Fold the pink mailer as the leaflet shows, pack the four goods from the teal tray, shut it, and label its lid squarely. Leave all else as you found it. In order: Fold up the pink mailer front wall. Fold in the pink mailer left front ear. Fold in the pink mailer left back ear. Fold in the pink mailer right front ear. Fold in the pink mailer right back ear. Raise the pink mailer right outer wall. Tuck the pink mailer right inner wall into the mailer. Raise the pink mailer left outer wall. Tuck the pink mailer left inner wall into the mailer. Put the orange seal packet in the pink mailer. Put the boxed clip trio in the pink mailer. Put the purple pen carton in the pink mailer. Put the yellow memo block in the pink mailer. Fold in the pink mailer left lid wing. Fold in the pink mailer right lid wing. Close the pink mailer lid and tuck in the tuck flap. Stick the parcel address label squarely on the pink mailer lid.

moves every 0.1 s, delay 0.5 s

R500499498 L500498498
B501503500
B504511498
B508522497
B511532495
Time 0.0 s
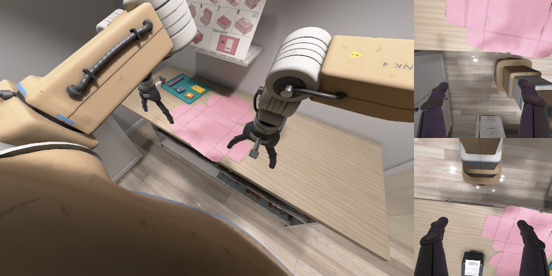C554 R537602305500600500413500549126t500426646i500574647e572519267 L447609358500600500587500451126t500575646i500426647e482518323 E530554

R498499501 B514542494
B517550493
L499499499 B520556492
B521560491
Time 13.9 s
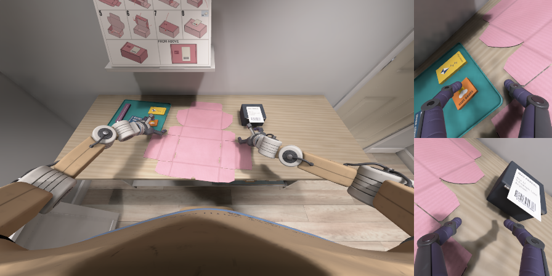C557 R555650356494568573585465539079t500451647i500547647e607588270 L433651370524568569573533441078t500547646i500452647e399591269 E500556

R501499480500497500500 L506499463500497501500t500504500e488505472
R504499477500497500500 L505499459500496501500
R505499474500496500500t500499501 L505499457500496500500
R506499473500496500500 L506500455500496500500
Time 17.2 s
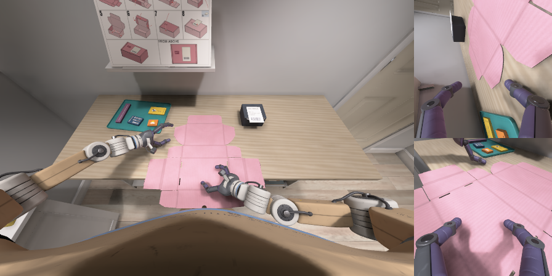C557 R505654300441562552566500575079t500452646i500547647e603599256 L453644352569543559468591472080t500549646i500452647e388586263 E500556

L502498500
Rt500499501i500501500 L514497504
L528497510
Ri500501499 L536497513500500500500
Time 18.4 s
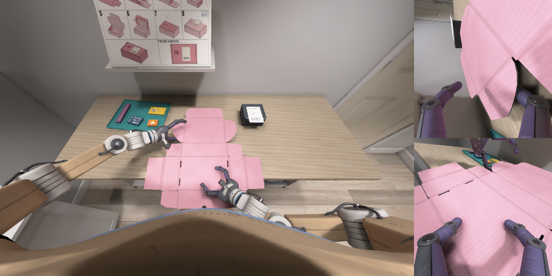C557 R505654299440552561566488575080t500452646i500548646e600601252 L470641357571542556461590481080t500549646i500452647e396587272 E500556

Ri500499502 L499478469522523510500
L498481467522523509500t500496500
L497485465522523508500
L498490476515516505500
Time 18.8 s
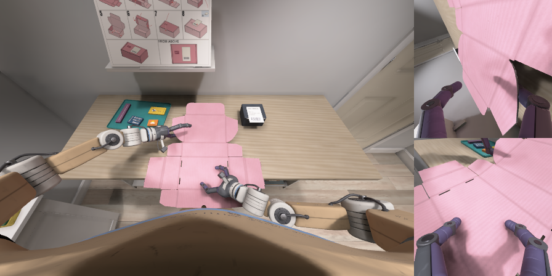C557 R505654300441561553566498575081t500451646i500549645e602599256 L473634348580542543445580524082t500550646i500452647e389580273 E500556

L500495490506506502500
Lt500496500
hold
Ri500500501 L501498498501501500500t500495500
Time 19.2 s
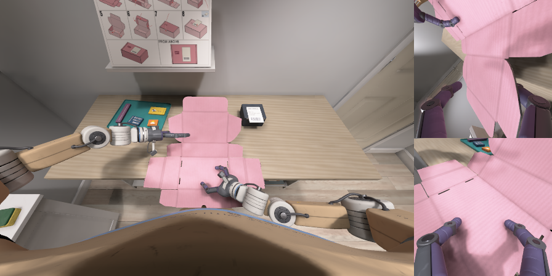C557 R505655300442561553566498575080t500452646i500548646e602599256 L472626335586542529450557565081t500550646i500452647e381572271 E500556

L499497486508508502500
Rt500500499 L496496472517517504500
L494497463523521505500
L494500461525522504500
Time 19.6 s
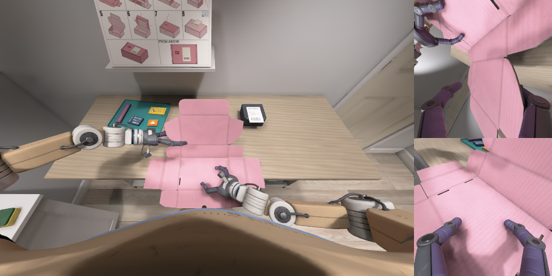C557 R505655300441561553566498575080t500452646i500548646e602599256 L472624331587542525455549575081t500549646i500452647e380571271 E500556

Ri500501501 L495504460522518503500
L497507458518513502500
Rt500501501i500502501 L498511456512508502500
Ri500503501 L500513458505503501500
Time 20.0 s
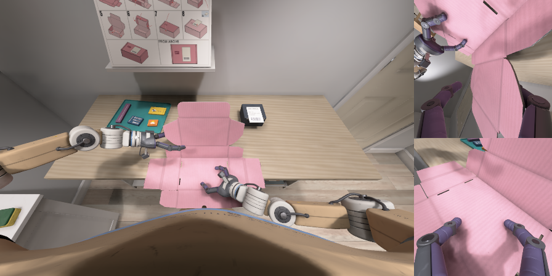C557 R505655300441561553566498575079t500451646i500547647e602599256 L470624323589542518467533588080t500548646i500452647e376568268 E500556

L500509472502501500500
Ri500503500 Lt500498500
Ri500503500
L501499501
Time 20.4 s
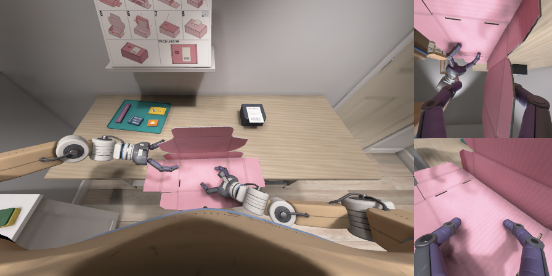C556 R505655300441561553566499575079t500451645i500546647e602599256 L468627303590542509489502599079t500548646i500452647e371566261 E500556

Ri500504499 L501494514t500499500
L501487532499499500500
L503485543491495499500t500500499
Ri500504500 L505486548481489498500t500501500
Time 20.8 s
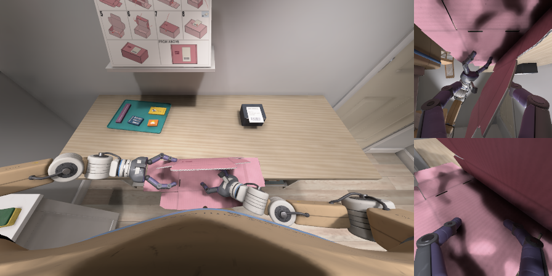C556 R505655300441561552566499575078t500452646i500547647e602599256 L468629296590542509490500599078t500547646i500452647e370567258 E500556

L507491545476483497500e514503520
Ri500505500 L509496540475479496500
L509500538475476495500
L508504537475475495500
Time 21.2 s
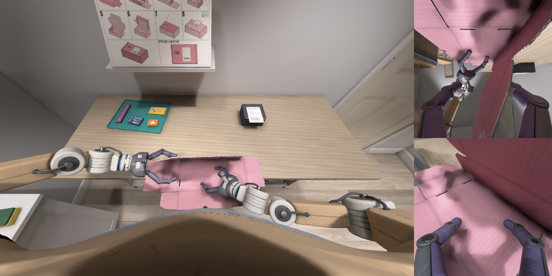C556 R505655300441561552566500575079t500452646i500547647e602599256 L468626306590542510489502599078t500547646i500452647e373567264 E500556

L507508537475475494500
L506511535476476493500t500501500
L504508523484483495500
L503503508494493498500
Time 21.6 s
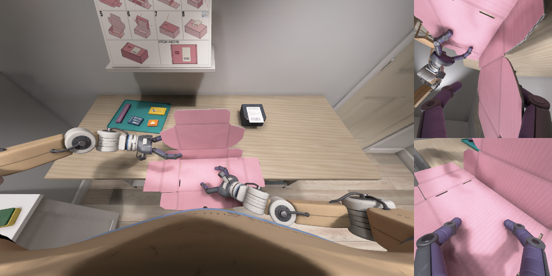C557 R505655300440561552566500575079t500452646i500548646e602599256 L471624327589541520462541583079t500548646i500452647e379570270 E500556

hold
hold
R502494500t500503500i500499501 L480501499497496498500
R501486501500499499500t500511500i500488500 L458502501493493497500
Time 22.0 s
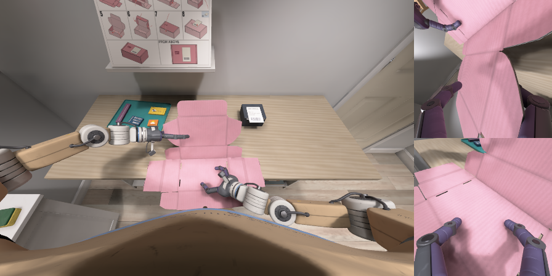C557 R505655300441561552566500575080t500452646i500548646e602599256 L473628341584542533446567552079t500548646i500452647e385576273 E500556

R498484506502495496500i500488500e503493517 L447502501491492496500
R497489511503491492500t500509500i500489500 L447502498490492495500
R496494515504488489500t500511500i500488500 L455502481489492494500
R496495517504486489500t500511500i500488500 L463500464489492492500
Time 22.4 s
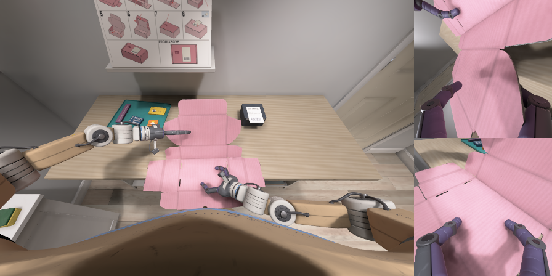C557 R505655300441562552566500575081t500452646i500550647e602599256 L470628342583542536445570546080t500549646i500452647e384576272 E500556

R496497516504485488500t500504499i500493499 L473498450489493490500e475486460
R497497517504485488500t500514496i500479494 L478498442489493490500
R497497517503486488500t500504499i500495499 L485499441489494490500
R496497517503486488500t500511498i500486497 L489500440489494490500
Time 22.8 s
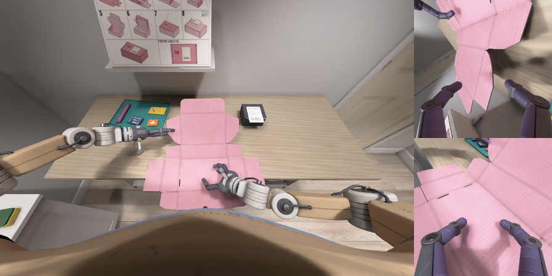C557 R504650303441565549558492581058t500463646i500538647e603595264 L450629341582542539446578530080t500549646i500452647e375572263 E500556

R496499516503486488500t500495502i500507503 L499502440491495490500
R497501514503487490500 L509504439494496492500
R499504509502492494500 L519506439495498493500
R500507503 L525507441496498493500
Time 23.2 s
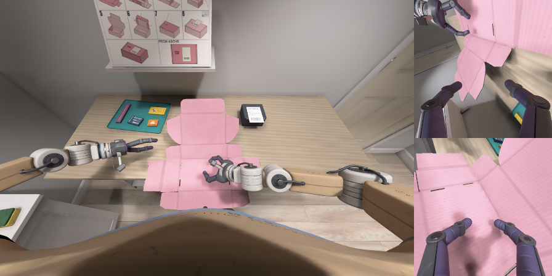C557 R502650311444572541537478590028t500476644i500521644e599589276 L439630320583538542455588510080t500549646i500452647e366565245 E500556

R501508500i500501500e496500502 L527507442496498493500
R501508499500500500500 L529508444496498494500
L533512455497499495500
R502505500 L539518465498499496500
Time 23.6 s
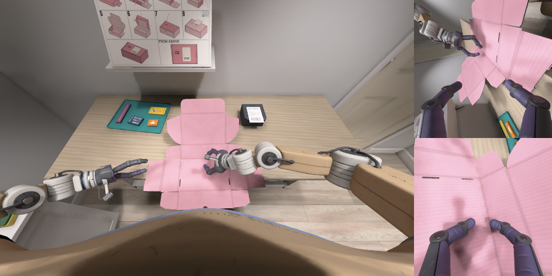C557 R500650317448578534516469594033t500475646i500524646e593585284 L439631295584533543466594496080t500549646i500452647e363560235 E500556

L543522478
Rt500497502 L546523486e525538495
Rt500496502 L544522493
L542519498
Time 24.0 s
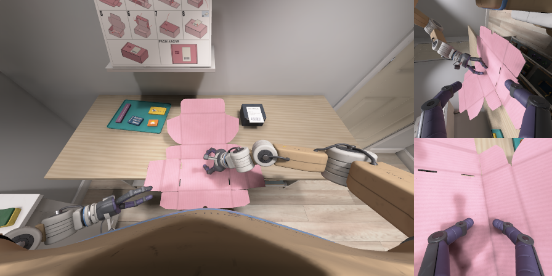C556 R500653318448579533514469594034t500475645i500526647e592585285 L451635271586527544475596489080t500549646i500452647e365567228 E500556

Rt500495502 L533511506
L525505514
Rt500494503 L518501519
L516497519
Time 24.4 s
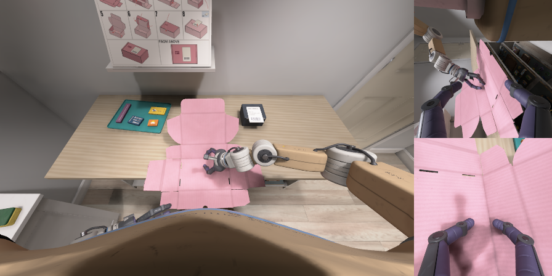C556 R500653318448579533514470594033t500476645i500526647e592585285 L470645263586525544478597488080t500549646i500452647e376584225 E500556

Rt500494503 L511487512499500502500
Rt500493502 L505477505498500503500
L501473505498500504500
L502472509498500504500t500497501
